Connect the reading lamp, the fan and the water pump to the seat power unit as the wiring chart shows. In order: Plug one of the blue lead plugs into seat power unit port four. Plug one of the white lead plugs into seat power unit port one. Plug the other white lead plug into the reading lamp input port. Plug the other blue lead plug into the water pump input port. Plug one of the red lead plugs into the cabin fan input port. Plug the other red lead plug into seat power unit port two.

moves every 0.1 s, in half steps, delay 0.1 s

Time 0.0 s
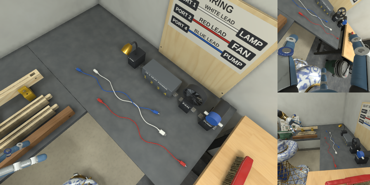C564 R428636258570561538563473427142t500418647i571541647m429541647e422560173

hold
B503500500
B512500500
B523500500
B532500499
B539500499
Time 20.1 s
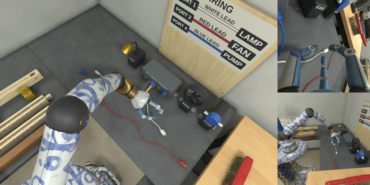C564 R530688314570556455474461412034t500475647i522512647m479513646e462602284

R498520471498554505500
R502526474498546505500
R505532477500532504500
R505532481501518502500
R505520488
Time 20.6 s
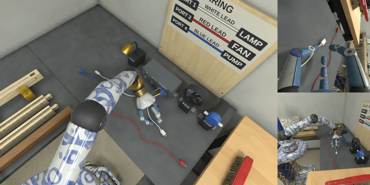C564 R530695307548558434447459426034t500475647i522512647m479513646e470615287

R503510496
R502506499
hold
hold
hold
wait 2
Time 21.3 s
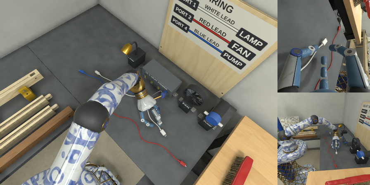C564 R530697306548558434446459426034t500475647i522512647m479513646e470616287

hold
R504500495
R509502488
R521504477e504492495
R530508467
R530512467
R526516472
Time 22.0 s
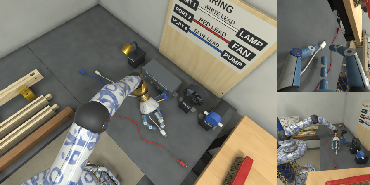C564 R535698301547558433446459426034t500475647i522512647m479513646e473615285

R516518480
R509518488500498500500
R505512493
R503506496
R503506496
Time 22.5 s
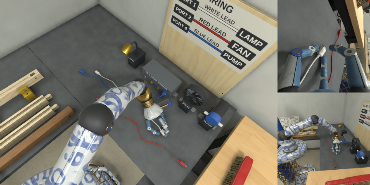C564 R538702297548558434447459426033t500477646i522512647m479513646e474615285

Rt500498501
Rt500497501
Rm498499501
Rt500496502
Rt500495502
hold
Rt500494502m497499501
Rt500499501i498499500m501497500
R500506496t500506501i493496500m506495500
R499506494t500509501i490495500m504497500
Rt500504501i495498500m504497500
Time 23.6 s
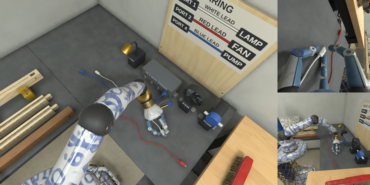C564 R538702297548558434447460426021t500483646i517510647m484510647e474615285

Rt500498500i495498500m499499500
R501504497t500510495i487492492m514490492
Rt500520488i476486482m526483482
Rt500525485i474484477m530481476
R500500500t500520488i486492489m524480481
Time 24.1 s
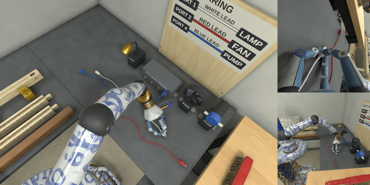C564 R538703296548558434447459426006t500486645i503502639m488511645e474615285

R500494500t500520488i488493491m524480480
R500488500t500519489i490494494m524480481
Rt500515492i495498498m518482486
R500494500
hold
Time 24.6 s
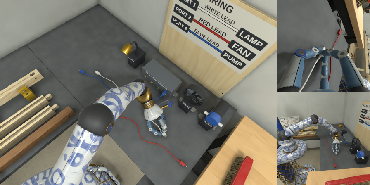C564 R538701296548558434447459426006t500486645i502501639m487511645e474614284

Ri496499498m517482486
Rt500518490i493497496m520480483
R500496500t500520488i490496494m523478480
R500488500500498500500t500521488m523477480
R497466504500492500500
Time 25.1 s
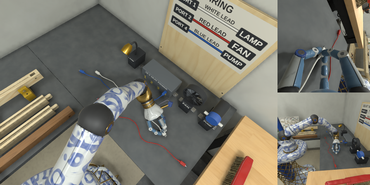C564 R538700297548558434447459426006t500486645i502501639m487510645e474613284

R492444511499482498500m523477479
R480440529500468496500i493497496m523476479
R466448551500456496500t500521487i496498498
R459456566500450496500t500520489i493494494m524482482
R457464572500446496500
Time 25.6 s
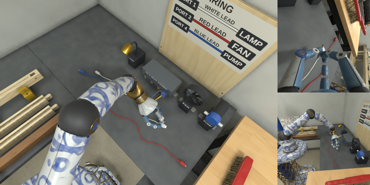C564 R533687307567556452471460413004t500488644i496500636m490511645e464599281

R457472572502446495500
R457478572502446495500t500517490i496495497m517483484
R459486571502446495500i500498502m514485486e453474494
R467494560500454496500t500493504i520509516m490498505
R482500530t500493505i522511517m489503507
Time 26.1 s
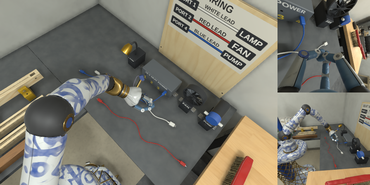C564 R523682326584553488512461409001t500495643i488494630m502506640e452591279

Rt500495503i522512516
Rm494500502
Rt500502499
R497500499t500500499i505503502m497497500
R492500502t500493500i507504501m493501500
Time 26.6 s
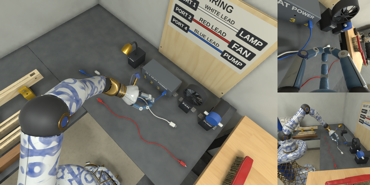C564 R522682327585552490514461409007t500489646i509506646m490508646e452591279

R481500503t500487501i511506501m489504501
R462498505t500487501i511506500m490505500
R451498507
R461500503
R480502502
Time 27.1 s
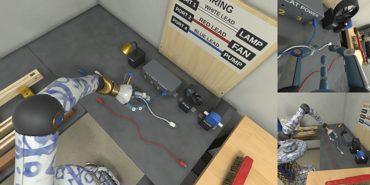C564 R513682328585552491514461409033t500475647i521512646m479512646e448590280

R494500501
R496500500
hold
hold
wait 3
R511502496500504500500
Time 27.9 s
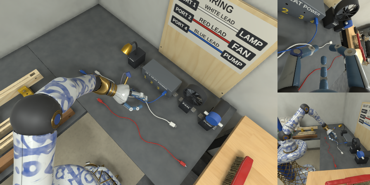C564 R512682328585552490514461409034t500475647i522513646m479512646e447590280

R525506488499512503500
R556512474498528505500
R585518460498542505500
R602526453499548507500
R599532452499548507500
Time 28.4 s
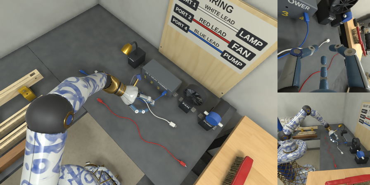C564 R526685322578555471494460409034t500475647i522513646m479512646e459598283

R581540460498536505500
R559546470499524503500
R532534483
R512518493
R504506498
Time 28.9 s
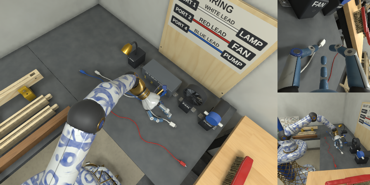C564 R541695313567557453474459413034t500475647i522513646m479512646e469610285

R502504499
hold
hold
hold
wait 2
R503500496
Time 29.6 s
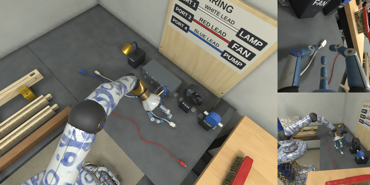C564 R542695313568557454474459412034t500475647i522513646m479512646e469610285

R510500492500496500500
R524502485500490500500
R533506477500484500500
R533510477501486502500
R525514484501490502500
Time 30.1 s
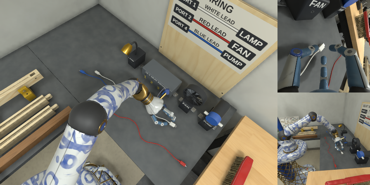C564 R547697309571557459482459411034t500475647i522513646m479512646e471607283

R519516489
R511516491
R507510496
R504506498
hold
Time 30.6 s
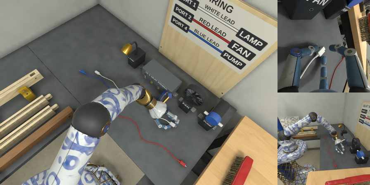C564 R551700307572558461484459410034t500475647i522513646m479512646e473608282

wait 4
R500502500
hold
R500504500
R499504498
R501504497
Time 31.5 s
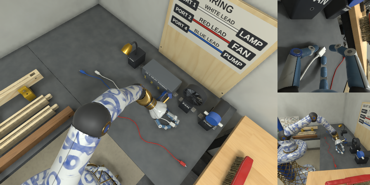C564 R551701307572558461484459410034t500475647i522513646m479512646e473609283

R502504499
R500504500
R500500500
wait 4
Rt500498500
Rt500502500i498499500m502499500
R499502498t500508500i493496500m507496500
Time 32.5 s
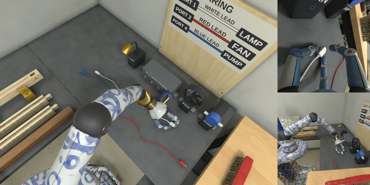C564 R551701307572558461484459410033t500476646i522513646m479512646e473609283

R500502496t500502500i499499500m501499500
R500502496t500509496i488493494m513493494
R499504498t500520489i474485483m526485483
Rt500498501i500500501m498501501
R501504502i505503506
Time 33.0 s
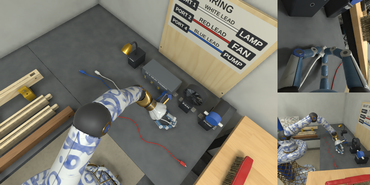C564 R550702307572558461484459410008t500484644i504502639m490511644e473609283

Rt500504498i503502503m504492497
R500500500t500517491i482489487m525485483
R500494500t500526483i469482471m536479468
R500488500t500524485i477487480m529480474
Ri485492488m522479479
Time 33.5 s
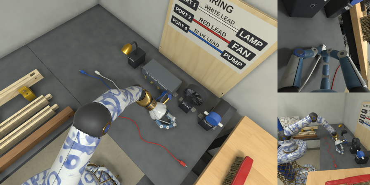C564 R550701307572558461484459410001t500495639i487493624m504505636e473609283

R501496497t500514492i500500507m513486487
Rt500487508i528516525m482503511
Rt500490506i525515522m486500509
Rt500492505i525516519m484503509
Rm492501504
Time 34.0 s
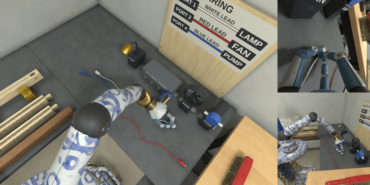C564 R550701307572558461484459410002t500485645i501499640m493509645e473608282

Ri512508507
R500500500t500501500m494499502
Rm493499502
Rt500499500m492498502
Rm491498502
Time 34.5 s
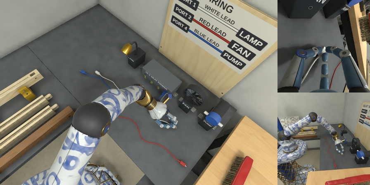C564 R551700307572558461484459410010t500486646i512507647m492509645e473608282

Rm490497503
R500500500
Rm489497503
hold
Rm489497503
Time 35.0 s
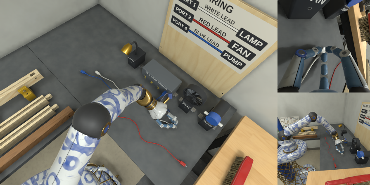C564 R551700307572558461484459410012t500486646i512507647m490508646e473608282

Rt500496501i503502500m485499503
Rt500491501i508505500m479503502
Rt500490500i509505500m476504501
Rm475504502
Rm477503503
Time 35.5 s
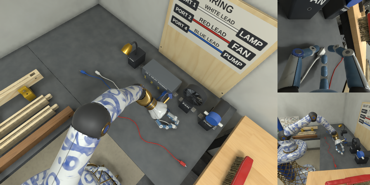C564 R551699307572557461484459410030t500476646i520512647m482513644e473608282

Rm478501503
Rm495499501
R500498500m502499501
R498492501m504499501
R495478503m505499500
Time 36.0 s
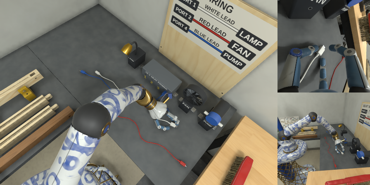C564 R550700307572558461484459410039t500475646i522513647m471513648e473607282

R488464507m507499499
R474460519
R466466526
R470478521m502500500
R483488511
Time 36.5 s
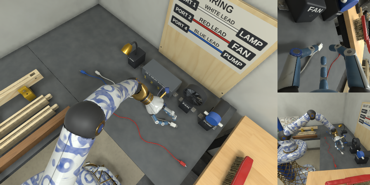C564 R544691311572558461484459410035t500475646i522512647m477512647e469603281

R493494504
hold
R498498501
hold
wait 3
R504506495
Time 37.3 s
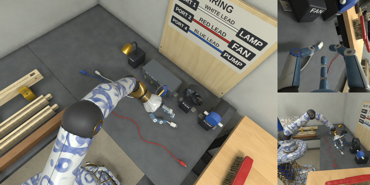C564 R543691312572558461484459410034t500475646i522512647m478513647e469602281

R510512492
R519528485500502500500
R528540476
R531544474500502500500
R527540478
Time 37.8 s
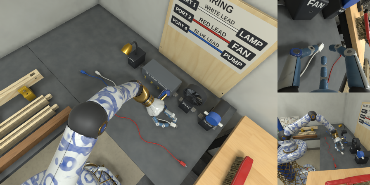C564 R549698307571558460483459410034t500475646i522512647m478513647e472607282

R519532485
R514524488
R510516492t500499501
R508516493500502500500t500497502
Rt500495503
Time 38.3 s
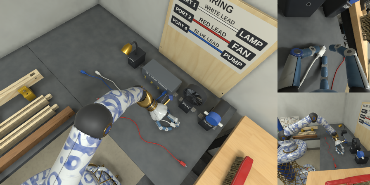C564 R552702306572557460482460410029t500480644i522512647m482514646e474610282

Rt500493503m495497501
Rt500491504
Rt500490504m494497501
Rt500489505m493497502
Rt500488505m492496502
Rt500487505
Rm491497502
Rt500495503i497498500m497496501
R503514496t500501502i492496500m501496501
Rt500502502i491495500m502496501
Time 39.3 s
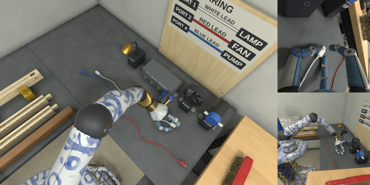C564 R552702305572557460482460410028t500480645i521512647m482513646e474610282

R503512496t500503501i495497499m502496500
R501508497t500498501m498498500
R501506497t500508496i486492491m513489492
R501504497t500519489i473485481m526481481
Rt500527483i468481472m534477471
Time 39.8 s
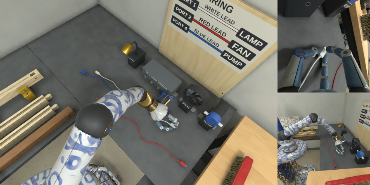C564 R552703305571557460482460410011t500486645i507504642m487511645e475610282

Ri477486479
R499496498t500525483i479488481m530478472
R499492498t500524484i481489483m529478474
R499492498t500523485i482490486m528478476
Rt500518489i489493492m522480482
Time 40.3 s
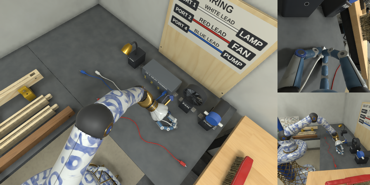C564 R552702305571557460482459410005t500487644i502501639m488511645e474609282

Rt500515492i493496496m518482486
Rm517482486
R500498500t500517491i491495494m520480484
R500496500t500519489i489494492m521479482
R498488501500498500500t500519488
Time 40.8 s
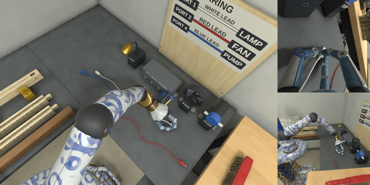C564 R552701305571557460482459410006t500486645i502501640m488511645e474609282

R496464505500492500500
R486440512501484497500m522479481
R464432534500470496500
R442438557502458495500m521478481
R429448574502450495500e433442487
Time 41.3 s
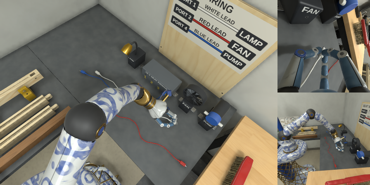C564 R547689310578556472496460409005t500486645i502501640m488511645e466595278

R422458578502446495500
R418474579501446493500
R419488577501446493500t499523485i487493490m524476477
R418500579502446495500t499520488i490495494m521477481
R421508580502446495500t499523485i487493490m524476477
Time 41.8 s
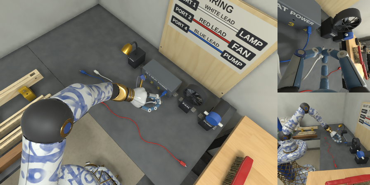C564 R527682332585552513537459416005t500486645i502501639m488510645e452587276

R426522585503444494500t499526483i484492488m528474473
R429538587503444494500t499528480i482490484m531473468
R440544586502448495500t499528480
R455542580503454496500t499528480
R482536563503466496500t499528480i483491485m530472468
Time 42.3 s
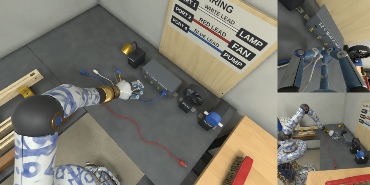C564 R508689355572547551569457442005t500486644i501500639m488510645e449593281

R508528544502478499500
R516516525502488499500
R515508510502494499500
R507502505t499526482i486493489m529473471
Rt499522486i493496495m523475478
